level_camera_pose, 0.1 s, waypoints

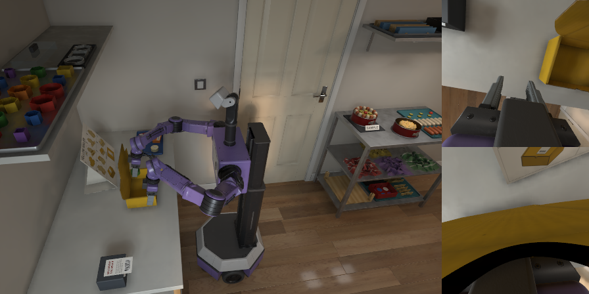R -467 1125 1220, -21 98 -4, -18 0 98, 53. L -315 1056 949, -21 98 -6, -18 2 98, 50. Base. Camera 2019, 2 60 80, 100 -4 0
R383781555479598496482500598053 L421764487479598494482502598050 B500500500

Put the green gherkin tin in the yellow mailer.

R383793555479598496482500598050 L421764487479598494483502598050
